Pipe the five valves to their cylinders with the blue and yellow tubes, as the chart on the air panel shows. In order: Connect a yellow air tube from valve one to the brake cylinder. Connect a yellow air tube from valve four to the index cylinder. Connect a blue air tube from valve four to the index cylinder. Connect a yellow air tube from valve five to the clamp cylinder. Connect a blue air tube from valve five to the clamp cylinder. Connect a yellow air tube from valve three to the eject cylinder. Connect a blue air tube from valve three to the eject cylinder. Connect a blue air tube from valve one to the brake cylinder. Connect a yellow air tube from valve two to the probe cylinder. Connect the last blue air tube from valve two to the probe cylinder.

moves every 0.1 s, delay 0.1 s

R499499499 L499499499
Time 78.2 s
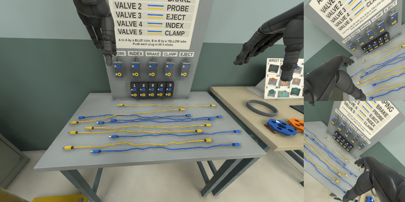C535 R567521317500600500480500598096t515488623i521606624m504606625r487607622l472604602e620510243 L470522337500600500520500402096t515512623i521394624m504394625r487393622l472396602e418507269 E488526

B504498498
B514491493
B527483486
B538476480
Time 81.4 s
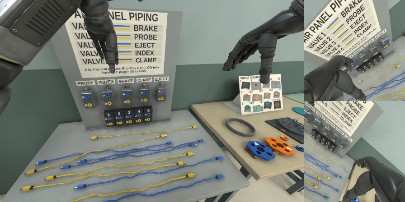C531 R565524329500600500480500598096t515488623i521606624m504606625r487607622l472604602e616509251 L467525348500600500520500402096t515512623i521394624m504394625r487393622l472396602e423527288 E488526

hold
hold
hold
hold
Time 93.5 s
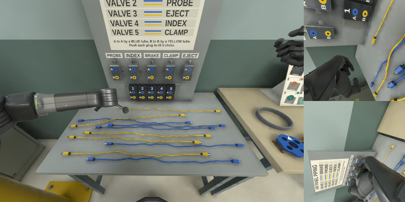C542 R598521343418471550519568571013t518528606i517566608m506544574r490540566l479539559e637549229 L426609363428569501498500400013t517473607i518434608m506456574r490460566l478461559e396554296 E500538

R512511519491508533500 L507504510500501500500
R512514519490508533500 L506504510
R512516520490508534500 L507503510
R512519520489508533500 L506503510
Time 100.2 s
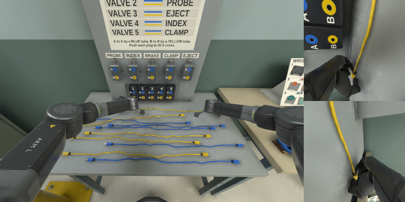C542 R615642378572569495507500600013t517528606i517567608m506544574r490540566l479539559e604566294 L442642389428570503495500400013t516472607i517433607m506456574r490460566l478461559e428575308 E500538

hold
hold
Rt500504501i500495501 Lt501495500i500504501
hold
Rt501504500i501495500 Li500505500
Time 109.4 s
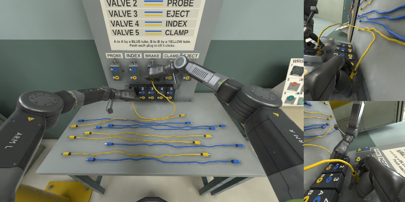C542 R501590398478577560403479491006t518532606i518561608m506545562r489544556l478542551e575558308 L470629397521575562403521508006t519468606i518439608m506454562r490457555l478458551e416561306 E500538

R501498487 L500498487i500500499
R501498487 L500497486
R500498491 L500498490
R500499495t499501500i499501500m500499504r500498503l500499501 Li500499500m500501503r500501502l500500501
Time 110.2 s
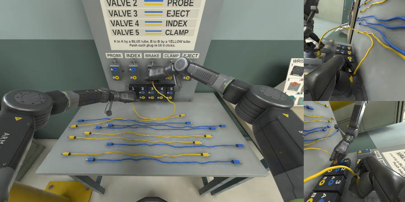C542 R501590393478577560403479491007t518531606i518562608m506544569r490541561l478540555e580557306 L470629392521576561403521508006t518468606i518438607m506457569r490459560l478460554e411559304 E500538

R500498499 L501499499t500495500
R499498499t500504500i501495499r500500503 L501499499t500496500i501505500
Ri501495500 Li501505500
R500498500t499496500i500495500 L501498500t500499500i501505500
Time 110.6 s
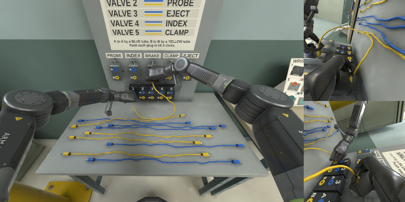C542 R500589393478577560403479491000t518536607i519557608m506544574r490540566l479539560e580557306 L470629393521576561403521508000t518464606i519442608m506457574r490460566l479461560e412559304 E500538

R501499503t500497500i499500500 L500497504t500504500
R502499507t501508496i501493495m500500499r500500499l500500499 L500497507t500494496i501509495m500500499r500500499l500500499
R503501509t501518491i503486490m500500497r500500497l500500497 L499498510t501484491i503515489m500500497r500500497l500500497
R504501511t501522487i504480486l501500497 L498498511t502477487i505520485
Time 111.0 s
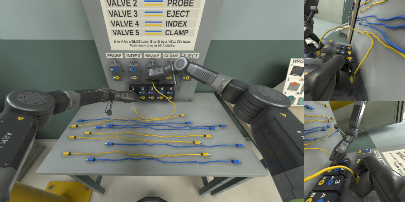C542 R500589395478577559403479491000t520535606i519555607m506544573r490540565l479539559e577558308 L470629394522576561403521508000t519465606i519446608m506456573r490460564l479461558e414560306 E500538

R505502514t501522486m500500497r500500497l501501497 L497498514t502478486m500500497r500500497l501500497
R505502515i504480486m500500497r500500497l501501497 L496498515m500500497r500500497l501499497
R506502517m500500497 L496498516t501480487m500500497
R505502514m500500497r500500497l500500498 L496497514m500500497r500500497l500500498
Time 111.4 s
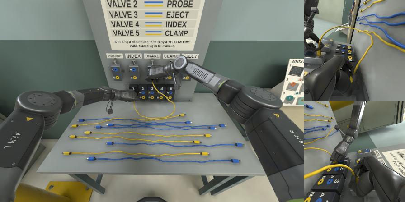C542 R500590398477577559403479490000t521538605i519555607m506544569r490540561l479540555e574560310 L471629397523576560403521510000t520462604i519446607m507456569r490460561l479460555e417562308 E500538

R506501514 L495497514m500500497l500500498
Rm500500497r500501497l500500498 Lm500500497r500499497l500500498
hold
Rt500519488m500500497r500501498l500501498 Lm500500497l500499499
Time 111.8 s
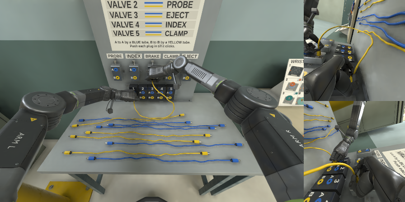C542 R500590399477577559403479489000t521538604i519555607m506544565r490541558l479540552e573560311 L471629398523576560403521510000t520462604i519446607m507456565r490459557l479460552e418563309 E500538

R506501513 Lt501481488
R506501510t499513493i502487491m500500501r500500501l500500501 L496497511t500487493i503513491m500500501r499500501l500500501
R506501507t498501500i500500498m500500506r500500504l501498503e507494499 L496497507t498500499i500499498m500500506r500501502l501501505
R506501503t497491503i498510501m500500509r500499508l500499505e510494498 L496497503t498508503i499489501m500502508r500501506l500501504
R506499498t496489503i498512502m500499507 L496496499t497511503i498487502m500502505
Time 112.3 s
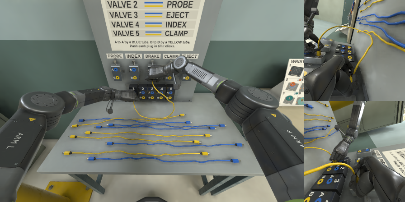C542 R501590397478577559403479490000t520538604i519558605m506544570r490541562l479539555e575558309 L470629396522576561403521509000t520463604i519443605m507457569r490460560l479461556e416562307 E500538

R506494494t496487504i497512502m500500505l500500502 L497490494t497511503i498488503m500501503l500500502
R505488489t498494500i497510502r500500502l500500502 L497485488i498490502m500498503r500500502
R505483481t500499499i498505501 L496478479t500501500i499498500r500500502l500500502
R505481472i500498500l501500502 L495473471i500502500r500500502l500500502
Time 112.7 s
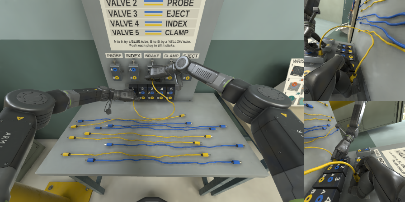C542 R503587393478577560403479491016t517526606i517571608m506544574r490540566l478539558e582556305 L468625391521576561403521508015t517474607i517430608m507457574r490460564l479461558e409556302 E500538

R505487463500501499500 L496469463r500500502
R504494459500504499500e531478485 L498470457i500502500
R503499461499509498500e523463485 L499470454
R502500467499514497500i500499500 L500470454
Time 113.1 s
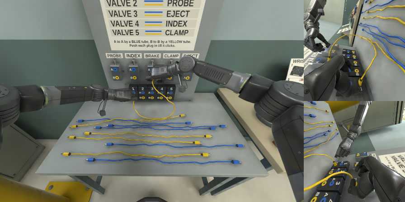C542 R504584379483577561402481497013t517527606i517567608m506544574r490540566l479539559e593546300 L467613376521576562402521508013t517473607i517433608m507456574r490460566l478461559e396544294 E500538

R502501472499515497500e501446486 L499472458500500500500
R503502474499514498500e497457488 L498475462
R504503475499513498500e499475491 L498478465499497500500
R506503474499515498500e505492494 L497479466499491501500
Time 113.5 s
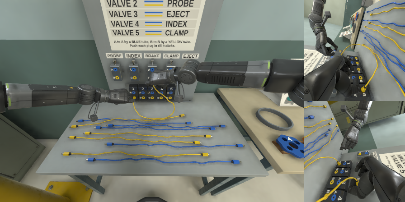C542 R506585371496578562402484513013t517527606i517567608m506544574r490540566l479539559e594529295 L467605363521576562402521507013t517473607i517433608m507456574r490460566l478461559e388534284 E500538

R510503473500518497500e510504496 L492481468499485503500
R515502475500519497500 L484485472499481503500
R519503478500519497500 L476491478499480503500e489483475
R523504484500519497500 L469499486499480503500e485498478
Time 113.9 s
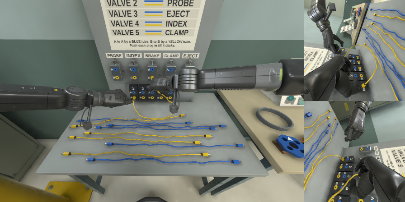C542 R510586361513578561407488535013t517527606i517567608m506544574r490540566l479539559e597530294 L461598352506577564403518487013t517473607i517433608m507456574r490460566l478461559e383526274 E500538

R525506488500519497500 L466504492499480504500e483509481
R528507490500519496500 L463509496498480504500e483517484
R528507491500518496500 L465509498499481503500e484521486
R529506492500518496500 L465509499499480503500e484525487
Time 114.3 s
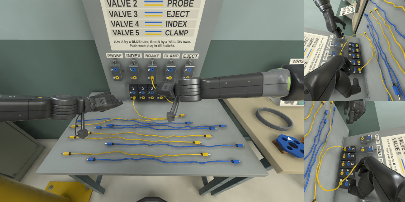C542 R521589356531577555419491557013t517527606i517567608m506544574r490540566l479539559e599531293 L447600349486578561409514461013t517473607i517433608m507456574r490460566l478461559e376531267 E500538

R529506492500519496500 L465510499499480503500e486528489
R529506492500519496500 L465511500499480503500e488529491
R529506492500519496500 L465511501499480503500e491525493
R528508493499518497500 L465511501499480504500e492525495
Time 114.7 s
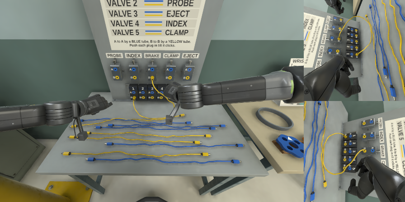C542 R534592353549575544437495578013t517527606i517567608m506544574r490540566l479539559e599531293 L431605349465578553424510436013t517473607i517433608m507456574r490460566l478461559e371542263 E500538

R529509494499519497500 L465511501499480504500e494522496
R527510497500518496500e497500503 L465509501500480504500e496519497
R526516498500518496500e493508507 L465511500500480503500e499515499
R522517502500518496500 L466510501500480503500
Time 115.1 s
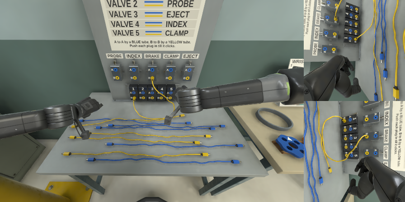C542 R545596350561573530458498591013t517527606i517567608m506544574r490540566l479539559e597531294 L416610349449576540444506417013t517473607i517433608m507456574r490460566l478461559e369549262 E500538

R519520505500519496500 L466510501499480503500
R514525508499519496500 L466512500499480503500
R510528512500517497500 L465511501499480504500
R506534517500510498500e479521515 L466511501499480504500
